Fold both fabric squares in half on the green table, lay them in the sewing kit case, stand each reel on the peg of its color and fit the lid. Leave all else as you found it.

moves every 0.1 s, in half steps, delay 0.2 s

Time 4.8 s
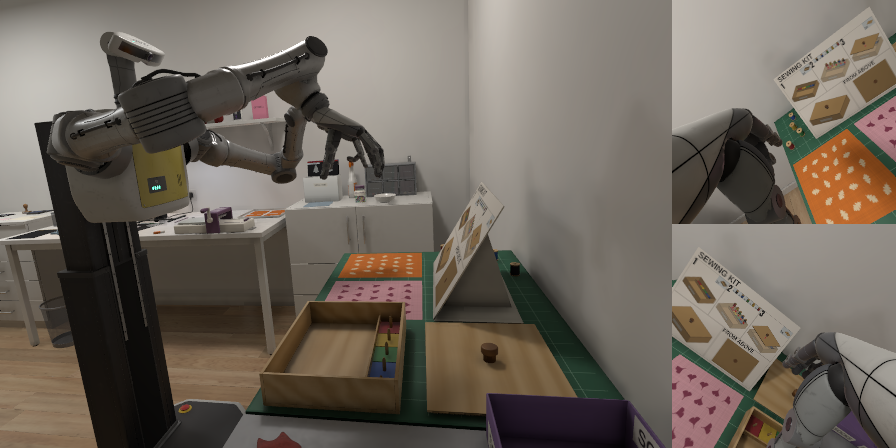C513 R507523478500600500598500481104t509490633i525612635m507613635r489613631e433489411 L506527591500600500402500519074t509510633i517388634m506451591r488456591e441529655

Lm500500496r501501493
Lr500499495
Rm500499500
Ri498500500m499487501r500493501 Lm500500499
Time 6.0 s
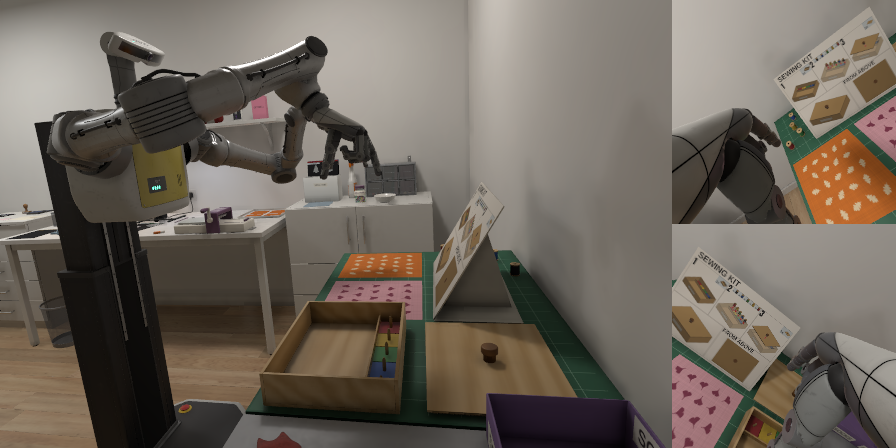C513 R507523478500600500598500481073t509490633i517612634m506547584r489543573e433489411 L506527591500600500402500519074t509510633i517388634m507453580r489456571e441529655

hold
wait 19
R495502507506500499500
R493508521516502502500
R489514538529502502500e502524500
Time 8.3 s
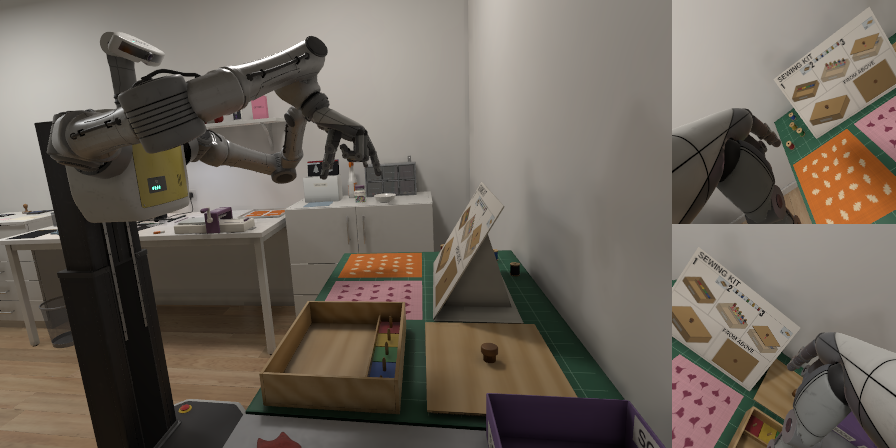C513 R507524478500600500598500481074t509490633i517612634m507547580r489543571e433490411 L506527591500600500402500519074t509510633i517388634m507453580r489456571e441529655

R485518554541504505500e498526496
R479518571554508509500e498540496
R472512584566512514500e496552497
R470502595579518520500e491560493
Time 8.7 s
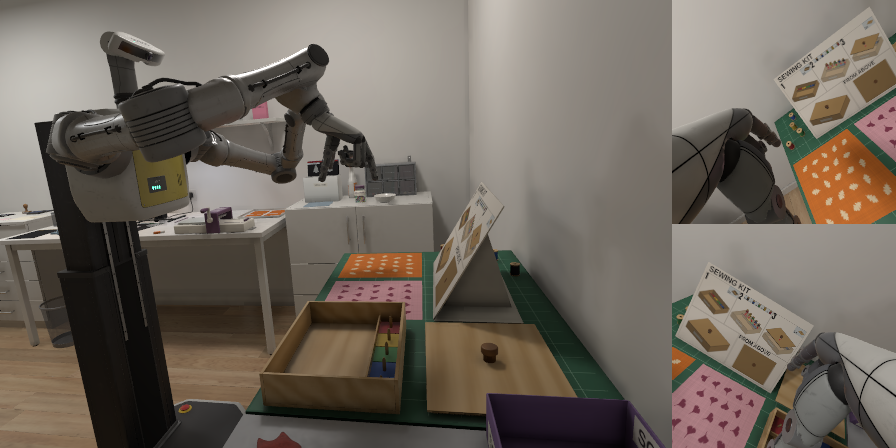C513 R504527489497597524598508480074t509490633i517612634m507547580r489543571e433496411 L506527591500600500402500519074t509510633i517388634m507453580r489456571e441529655

R466486597592524527500e487566494
R465468591603528537500e481576490
R470444578613534548500e477582493
R481424555621538561500e471590494
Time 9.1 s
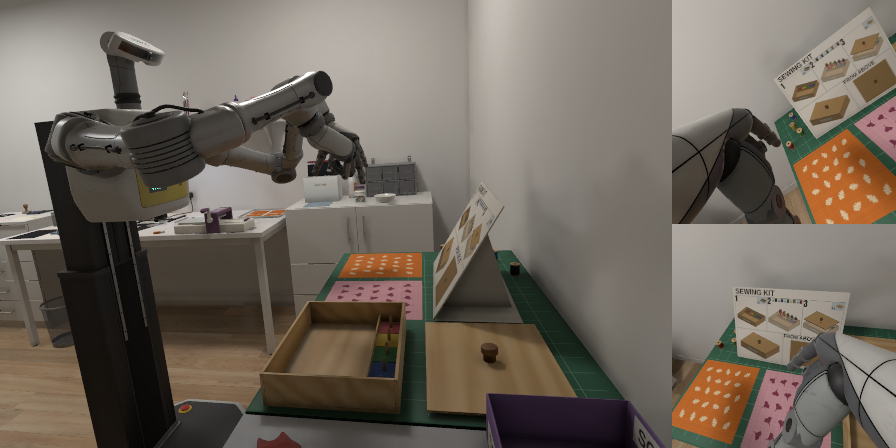C513 R498525511490566575591537479074t509490633i517612634m507547580r489543571e430508409 L506527591500600500402500519074t509510633i517388634m507453580r489456571e441528655

R495412525628542575500e465594496
R508416499632540584500e462600501
R514434484630536588500e461600509
R517456478624530589500e466594518
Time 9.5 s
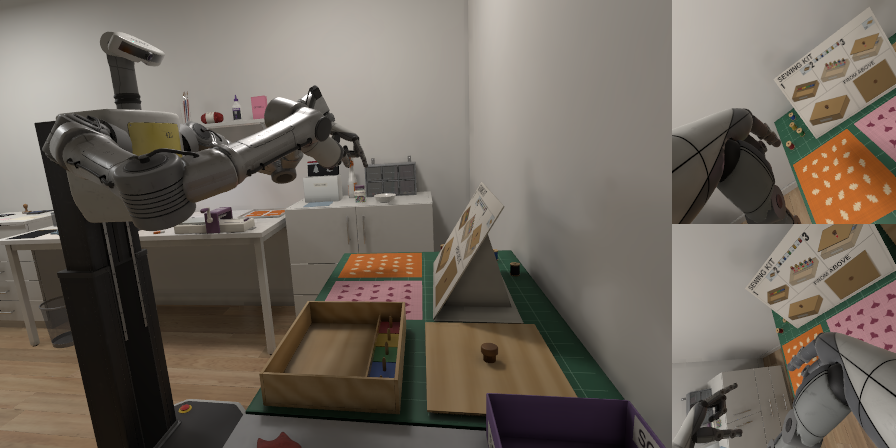C513 R496505522506482598558581511074t509490633i517612634m507547580r489543571e424525408 L506527591500600500402500519074t509510633i517388634m507453580r489456571e441529655

R523476471618526586500e471586524
R527498458618524586500
R530524448618522588500
R526552438618522590500e468576530
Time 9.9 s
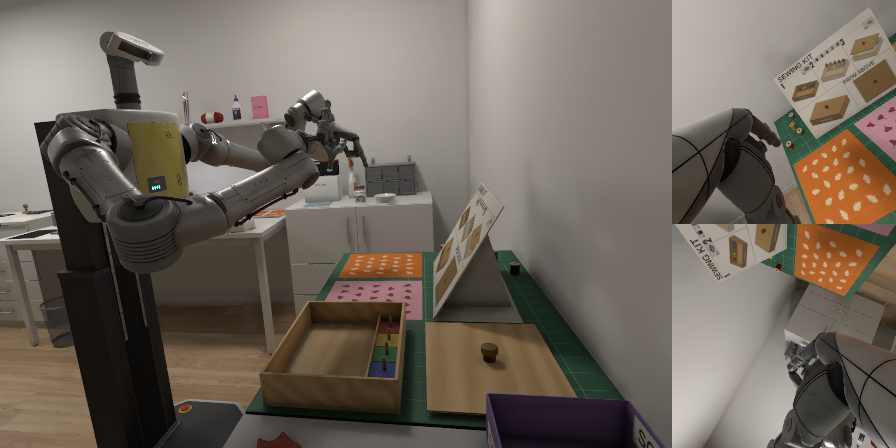C513 R503495515555433549514566574074t509490633i517612634m507547580r489543571e417541411 L506527591500600500402500519074t509510633i517388634m507453580r489456571e441529655

R522578435616524588500e466570531
R512602438616526586500e464568533
R501620443613528582500e464564533
R486634451607532577500e464560531
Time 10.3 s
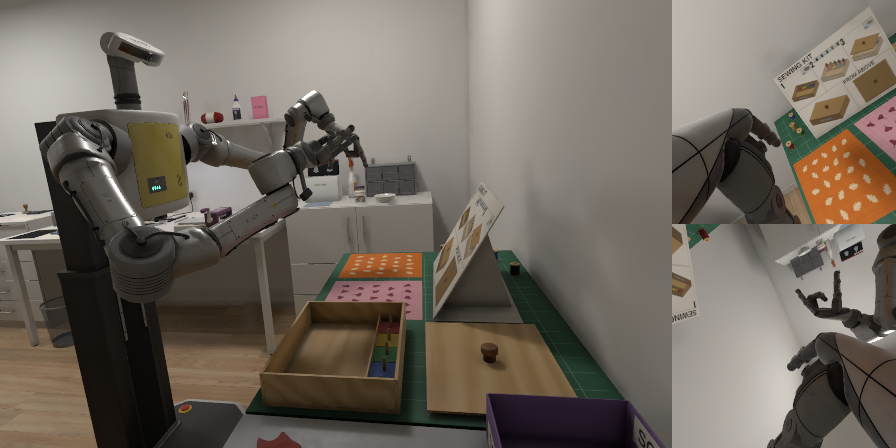C513 R511509499595469490508493599074t509490633i517612634m507547580r489543571e410555416 L506527591500600500402500519074t509510633i517388634m507453580r489456571e441528655

R471640461600534572500e464554531
R458638471591538567500e466548531
R445634481581540564500e468542530
R436626488570540560500e469536528
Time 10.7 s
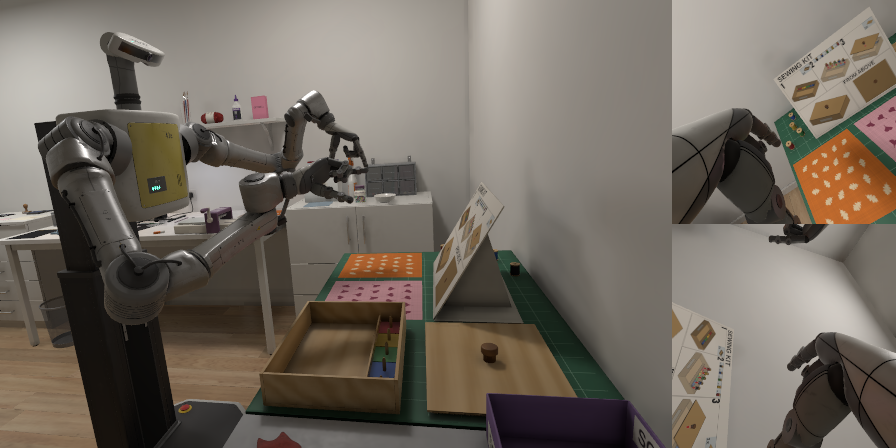C513 R507541489587540472548442566074t509490633i517612634m507547580r489543571e402566422 L506527591500600500402500519074t509510633i517388634m507453580r489456571e441529655

R431614493561540553500e473532526
R431598497550540546500e477528523
R433582498539536541500e481522523
R437568500533532536500e482518518
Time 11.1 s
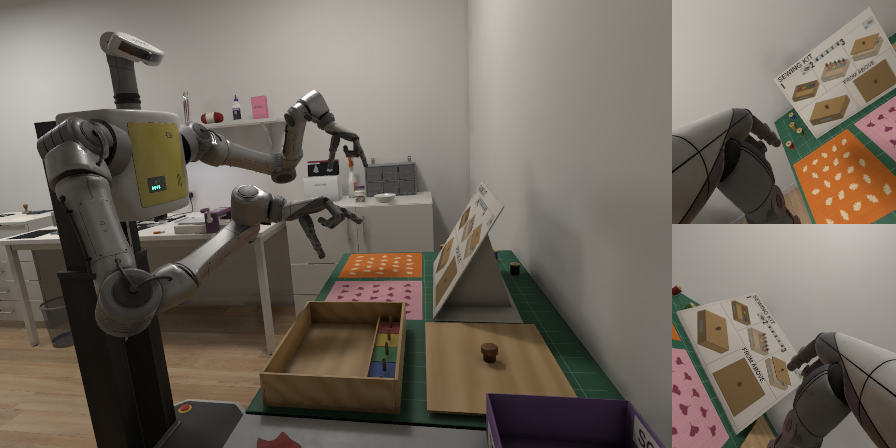C513 R493568487555582483583448518074t509490633i517612634m507547580r489543571e395574427 L506527591500600500402500519074t509510633i517388634m507453580r489456571e441529655

R446554501526528529500e488516516
R456538502517522522500e492512513
R468526500510516515500e495508509
R480514501507508509500e499504504
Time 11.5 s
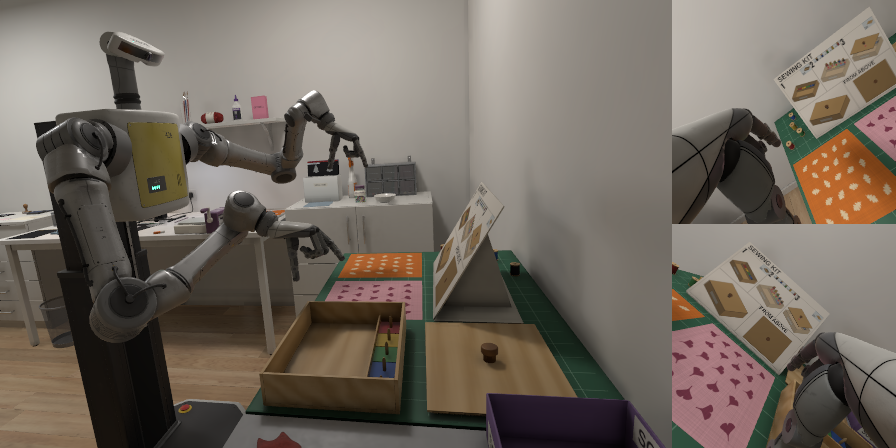C513 R480583488531595493594468488074t509490633i517612634m507547580r489543571e391577430 L506527591500600500402500519074t509510633i517388634m507453580r489456571e441529655

Re502500502
hold
hold
R498500498
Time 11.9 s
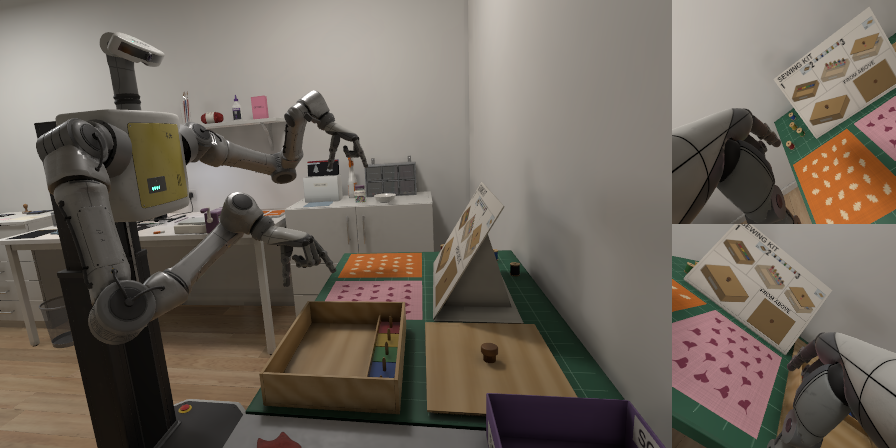C513 R477585488525597496595474482074t509490633i517612634m507547580r489543571e390578430 L506527591500600500402500519074t509510633i517388634m507453580r489456571e441529655

hold
R498502498t501505501i500491502 L493508491500500498500t501495501i500508502e495498507
R498504498499502496500t502509501i500488502 L487530477499500494500t502491501i500512502e484496516
R498510498497502494500t502511500i500486501 L481554462498500488500t502489501i500513501e479522507
R496514499497500492500t502510500i500489500 L476572451496500484500t502490500i500511500
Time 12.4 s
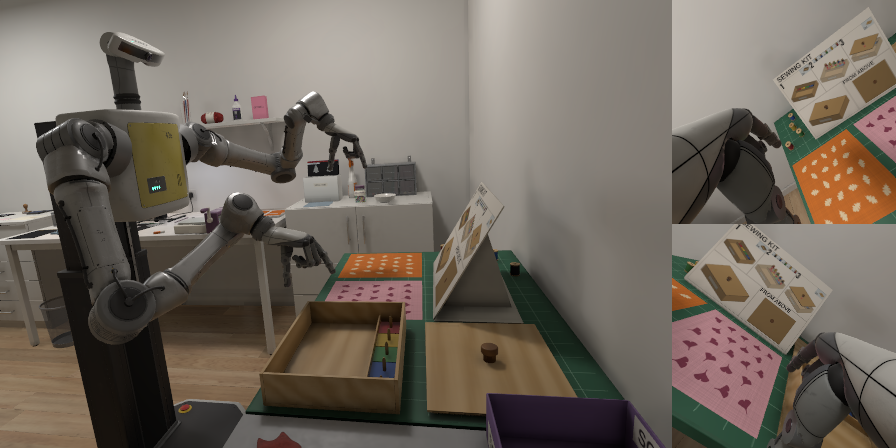C513 R477586488526596495595473482064t509495634i517604636m507547580r489543571e390578430 L506530589502600500402502519065t510505634i517395636m507453580r489456571e440528657

R498516498499500490500t502510500i500497500 L473582443496500482500t502491500i500508500
R498518498499500490500t501505500i500497500 L472584441496500482500t501497500i500503500
R498518498499500492500t501504500i500497500 L472584441496500484500t501497500i500502500e471594459
R496518499499500492500t500504500i500495500m500500499 L472584441498500484500t501497500e466596456
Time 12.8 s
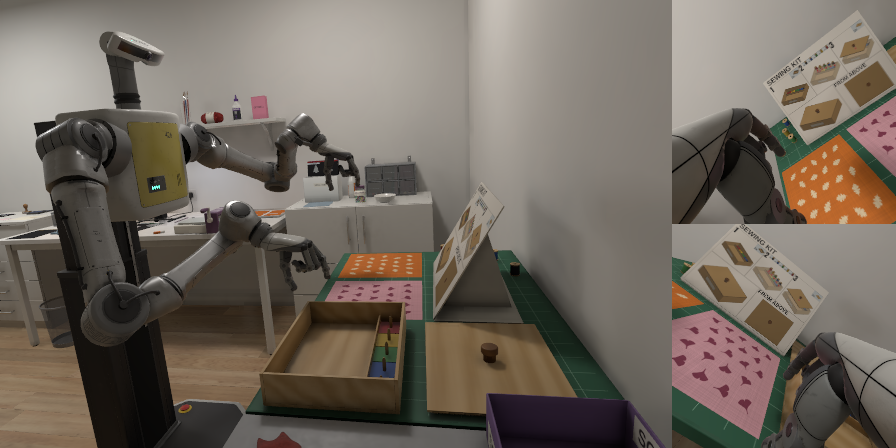C513 R477590488532594493593467482048t511507634i517595636m507547580r489543571e386579430 L501546578514599497403514518048t511494634i517407636m507453580r489456571e434542654

R498516498499500490500t501516499i501484499m500500497r500500497 L472584441498500482500
R498516498499500490500t499500500i499500500m499500500r500500501 L472584441496500482500t500498500i500502500
R496516499499500492500t499497500i499505500m500500501r500500501 L473586443496500482500t500490499i500512499m500500498r500500498
R496518499499500492500t499493500 L475586443496500482500t500499500i499500500m500501500r500501500
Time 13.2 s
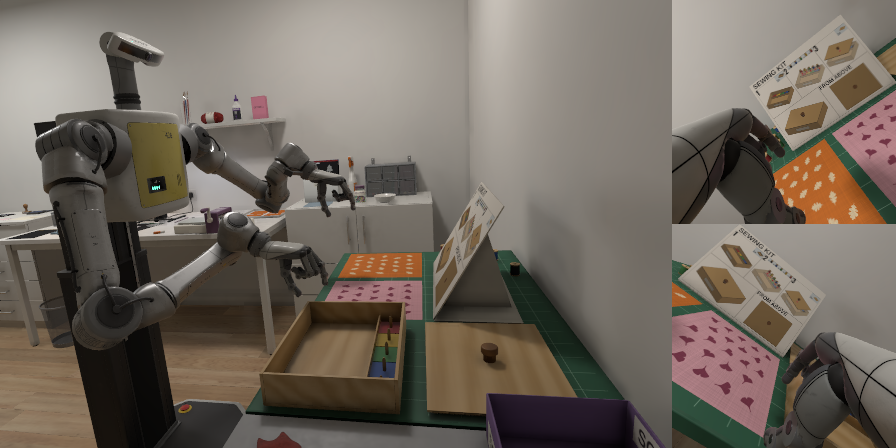C513 R477593488538592493591461482033t513517634i517584635m507547579r489543570e382580429 L496565565526597495405526518045t512491634i517408636m507453580r489456571e426561645

R498518498499500490500 L475584443498500482500i500496500m500500501r500500501e443562465
R498518498499500490500 L475584443498500482500m500500501e443554463
R498518498497500492500 L475584443496500482500e441552461
R498518500497500492500 L473584443496500482500e440548459
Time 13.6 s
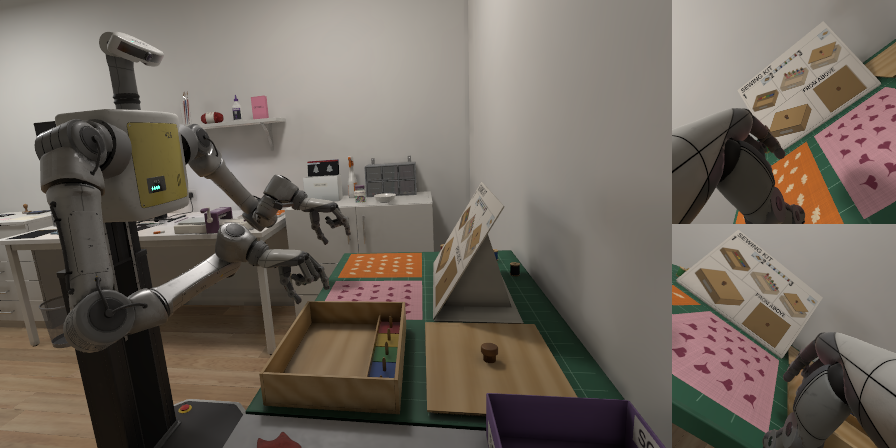C513 R477597488544589491588455483044t512510634i516592636m507547580r489543571e378581429 L492583553538592494409538517043t512489634i516408636m507453580r489457571e414574636

R498514500499500492500 L476576451496500484500e449538464
R498510500499500492500 L481560462496500486500
R498506500 L489538475
L495516489499502496500
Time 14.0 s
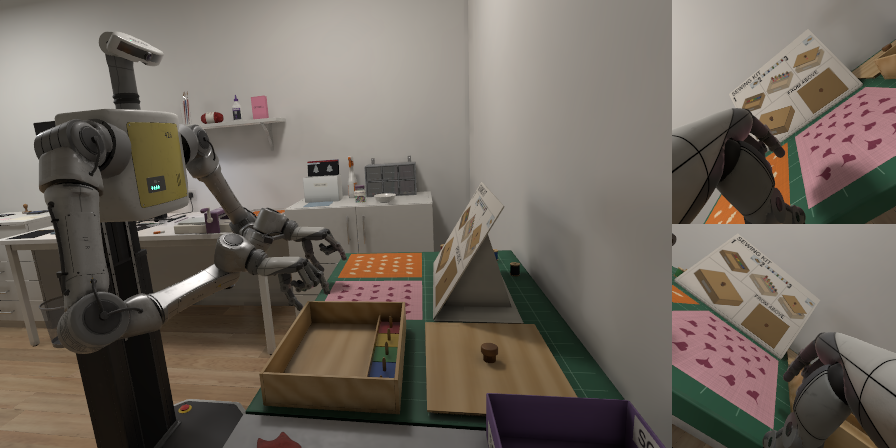C513 R477600488549587490585450483044t512510634i516592636m507547580r489543571e376582429 L488599542548587492414549516043t512490634i517408636m507453580r489456572e402583628

R498500500
hold
hold
hold
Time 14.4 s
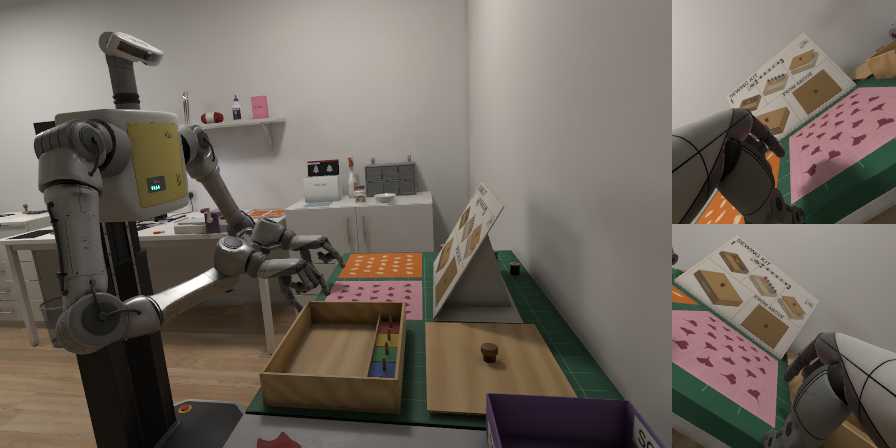C513 R477601488549587490585450484044t512510634i516592636m507547580r489543571e375582429 L487601541549586491415550516043t512490634i517408636m507453580r489456572e401584627

hold
R498496498 L498496500
hold
L498496500
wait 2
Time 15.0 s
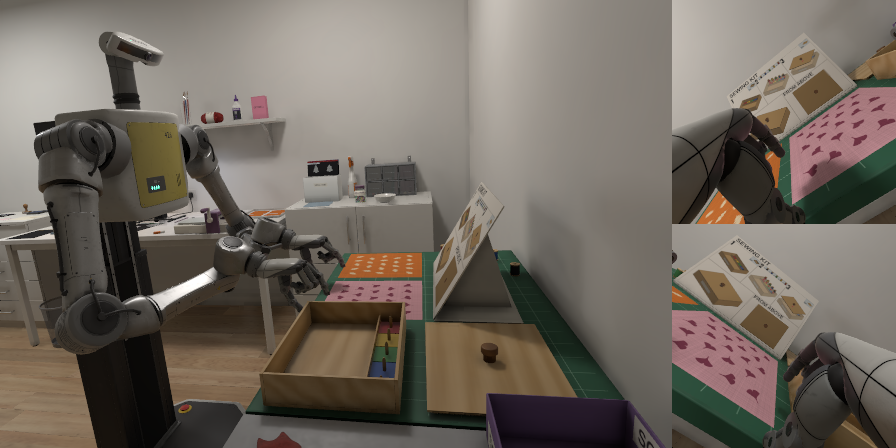C513 R477601487549587490585450484044t512510634i516592636m507547580r489543571e375582429 L487601541549587491415550516043t512490634i517408636m507453580r489456572e401584627

R496516502 L496516501
R496534502t500504500i501496500m500500499r500500499 L494534501t500497500i500504500m500500499r500500499
R494544503502498500500t500500501i500499500m499500500r501500500e492502499 L494544501t500500499i500501500m501500500
R496542502t500499500r500500501 L496542501498500500500t500497500i500503500m500500499
R498532500i500502500m500500501r500500501 L496534501t500502500i500498500m500500501
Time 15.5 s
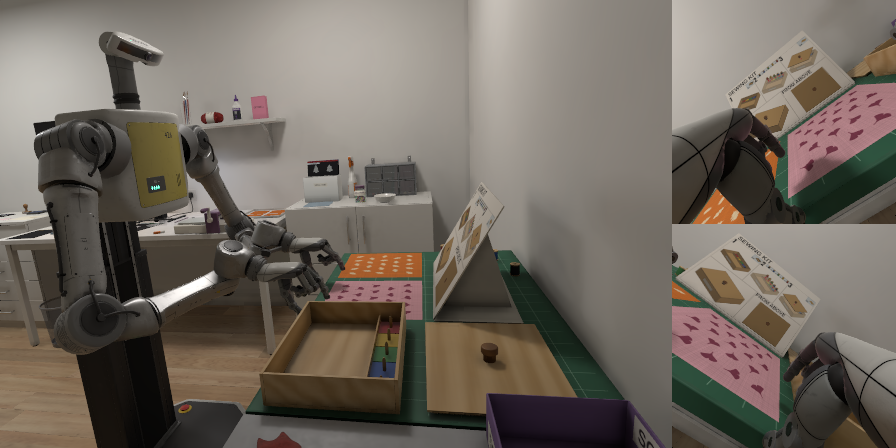C513 R477606488549587490585450484041t512511634i516590636m507547580r489543571e374583429 L487605541549587491415550516041t512489634i517410636m507453580r489456571e399584627

R498524502 L496524501r500500501e498500500
R496520501 L498520500
R496516501 L500516500
R498510500 L498508500
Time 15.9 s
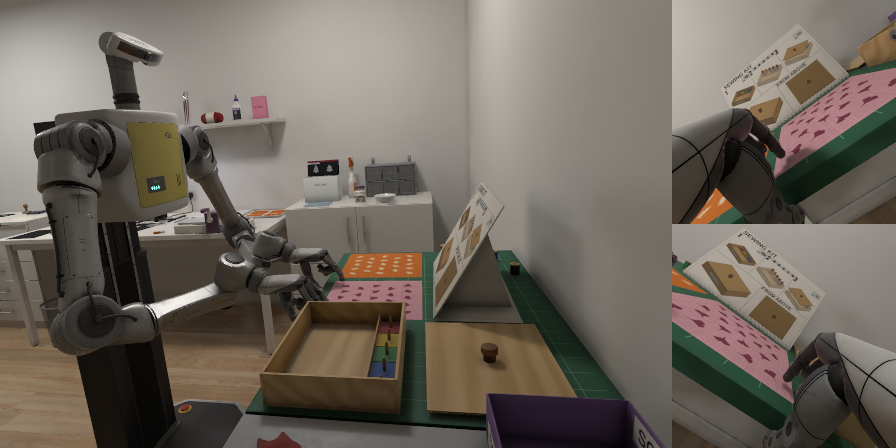C513 R476612488549587491585450484044t512510634i516592636m507547580r489543572e372583430 L486613541549587491415550516043t512490634i517409636m507453580r489456571e397585627

L498504500
hold
Ri500498500 Li500502500
L500502500i500503500
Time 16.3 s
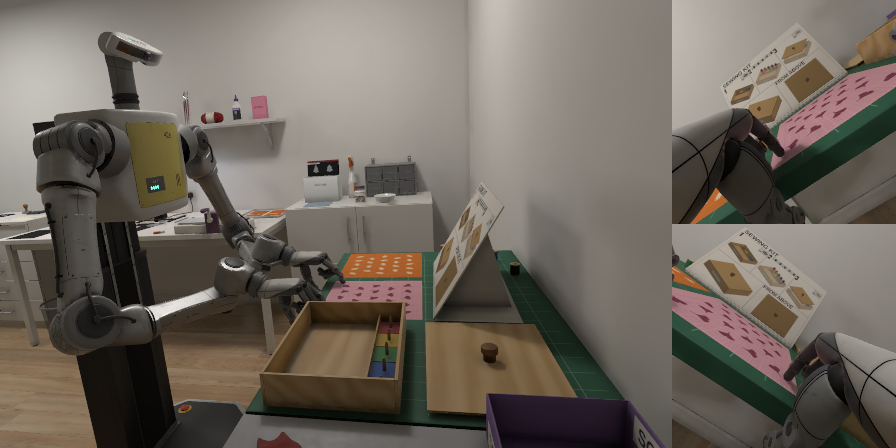C513 R476614488550586491585449484044t512510634i516593635m507547580r489543572e372584430 L486614541550586490415551516044t512490634i516407635m507453581r489456572e397585627

R490502501 L492502501
R482502502 L482502504
R476502503i501496500 L474502505
R474500503i501494500 L472500505i500506500
R474500505e489500495 L474500505i500507500
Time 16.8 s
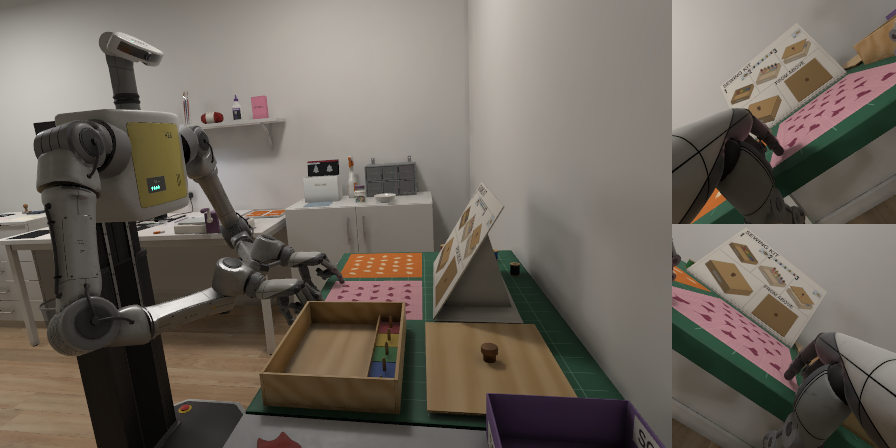C513 R474614489550586491585450484045t512510634i516595635m507547580r489543572e370584430 L483614542550586490415550516045t512490634i516405635m507453581r489456572e394585627

R474500505i500493500 L476500505i501507500
R476500505i500493501 L474500505i501507500
R474500505i500493501 L474500505
R474500503i501492501 L474502503i500507501e489498507
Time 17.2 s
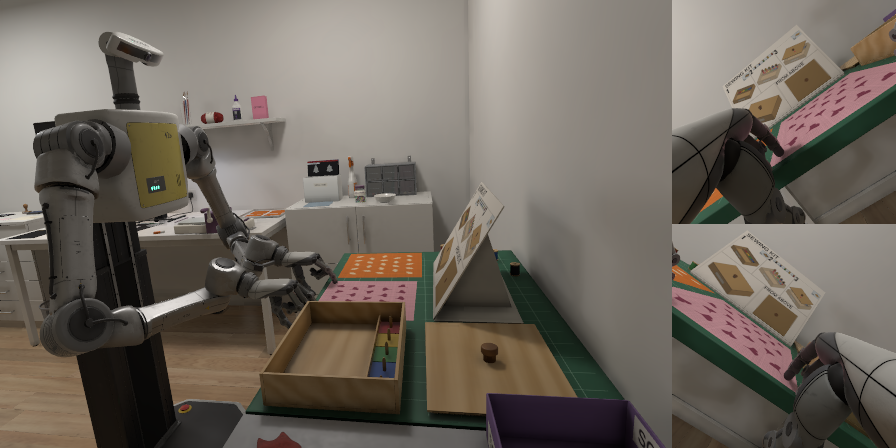C513 R469614490550586491585450484045t512510634i516594635m507547580r489543572e367584430 L479614543549586490415550516045t512490634i516406635m507453581r489456572e390585629

R476502503 L476502503i500507501
R484502502i501492500 L484502504
Ri500491500 L492502503i501509500
Li501510500
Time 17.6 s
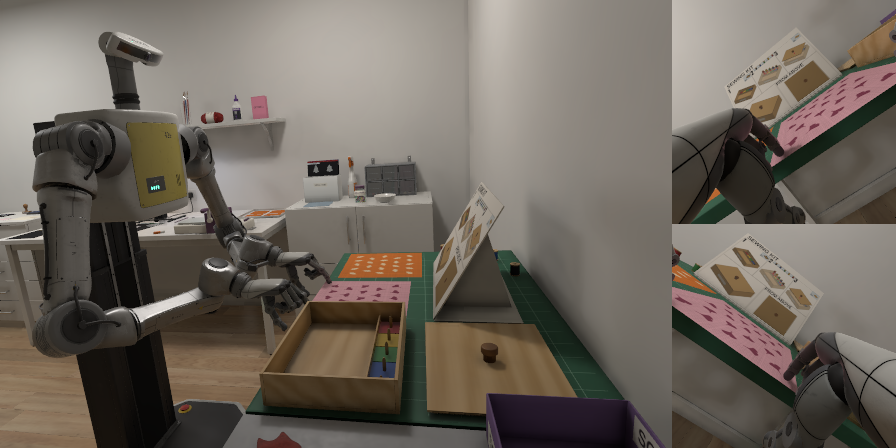C513 R465614490550586491585449484045t512510634i516594636m507547580r489543572e364585430 L475614543550586490415551516045t512490634i516406636m507453581r489456572e388585630

Ri500490499
R496502501 L496502501i501511500
R492502501 L490502501
R486502502i501491500 L484502504
Li501511500
hold
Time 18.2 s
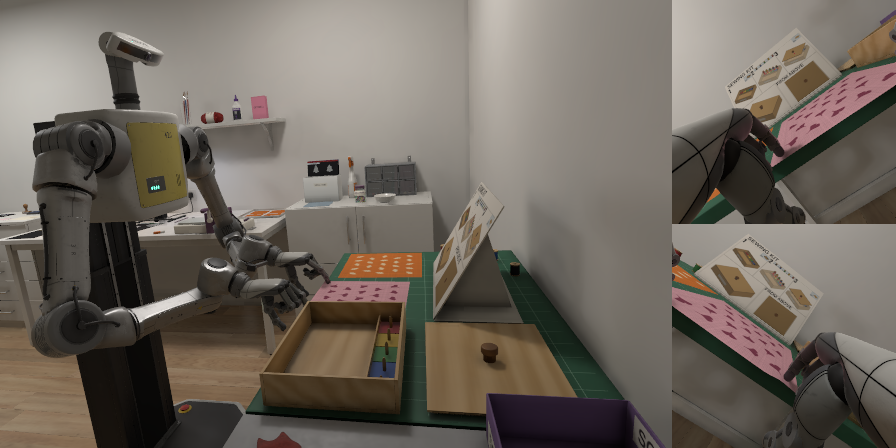C513 R464614490550586491585449484044t512510634i516592635m507547580r489543572e363585430 L474614543550586490415551516044t512490634i516407635m507453581r489456572e387585630

Ri501491500 Li501511499
hold
hold
hold
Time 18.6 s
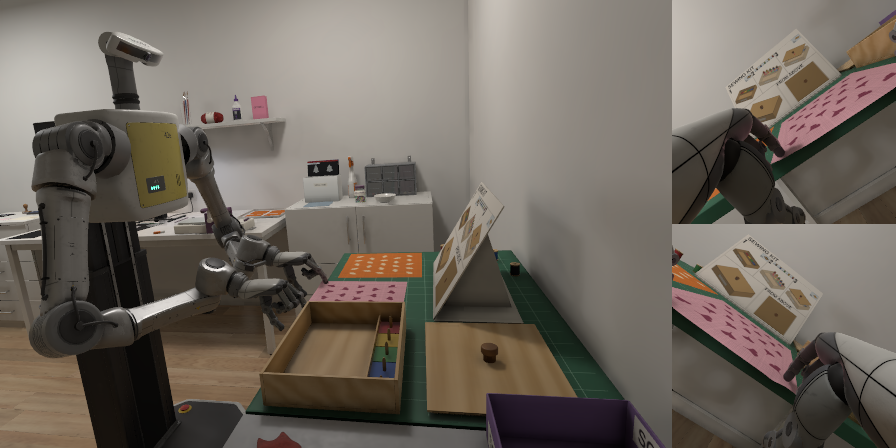C513 R463614491550586491585449484044t512510634i516592635m507547580r489543572e362585430 L473614543550586490415551516044t512490634i516408635m507453581r489456572e387585631

hold
R500494500500500500500t500501500i500496500 L498494500500500500500t500499500i500504500
R504488499499500496500t500503500i500493500m500500499r500500499 L502488500499500496500t500498500i500506500m500500499r500500499
R512488498498500488500t500507500i500492500m500500498r500500498 L512490498499500490500t500493500i500508500m500500498r500500498
R520492496496500482500t500509500i500492500m500500497r500500497e514496496 L522494497498500482500t500492500i500508500m500500497r500500497
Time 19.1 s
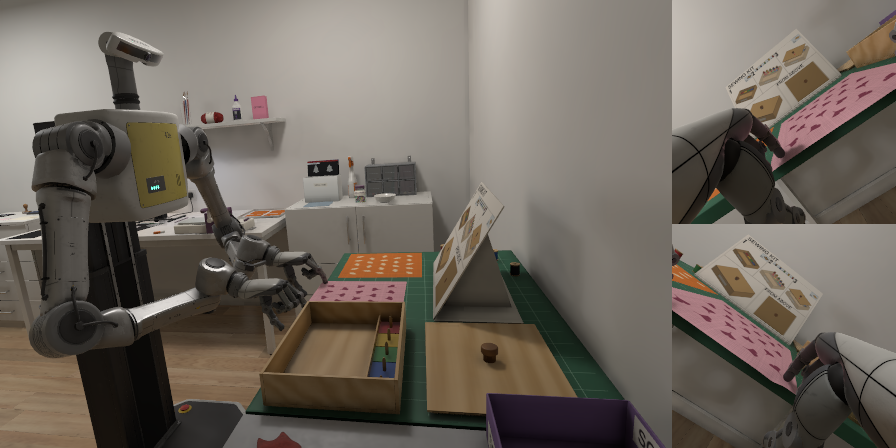C513 R464613490550586491585449484042t512510634i516589635m507547580r489543572e363585430 L473613543550586490416551516041t512490634i517412635m507453581r489456572e386585631

R526498495495500478500t500498500i500499500m500500501r500500501 L526496495495500478500t500502500i500500501m500500501r500500501
R528498495495500478500t500499500i500500501 L528496495495500478500t500502500i500499501
R526498495497500478500t500501500i500500501 L528498495495500478500t500499500i499500500e517500494
R524496495497500480500t501505500i500497500 L524498495496500480500t501495500i500503500e522498495
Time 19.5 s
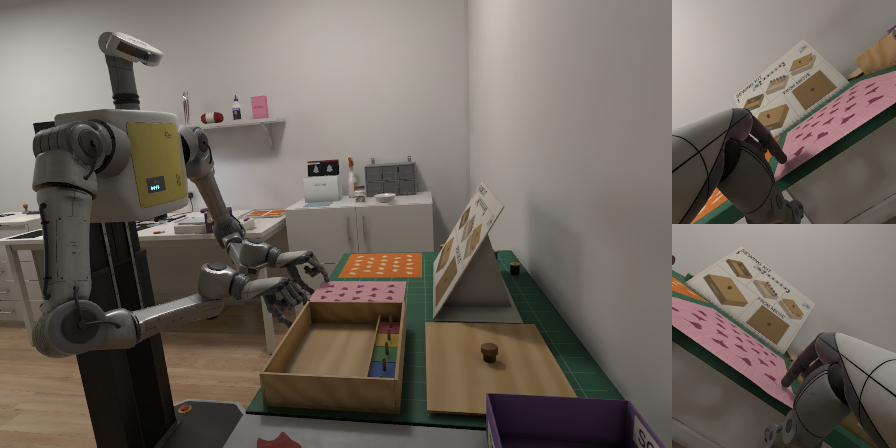C513 R469612490561578489577438486034t513515634i516583635m507547579r489543571e365584430 L478612543561579489423562514035t513486634i516417636m507453579r489456570e387586629

R512492498498500486500i500496499 L512492497496500486500i500504500e512498498
R500486500t501504500i500495499 L500486500t501495500i500504500
R494482501t501504500i500496500 L494482501i500504500
R494482499t501505500i500496500 L494482501t501495500i500505500
